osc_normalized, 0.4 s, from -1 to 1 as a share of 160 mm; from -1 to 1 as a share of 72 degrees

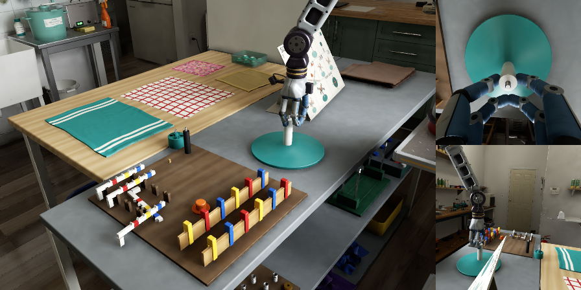R 638 192 971, -1 0 -100, 12 -99 0, 20, tips 18 -18 146, 18 18 146, -18 4 142, -18 -5 142. Base. Camera 77 1132 1499, 60 -63 -49, -74 -67 -4

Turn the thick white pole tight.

[0.030, 0.082, 0.002, -0.007, -0.001, -0.629, 0.91, 0.000, -0.007, 0.006, 0.000, 0.009, 0.012, 0.000, 0.006, 0.009, 0.000, -0.006, 0.010, 0.000, 0.000, 0.000]
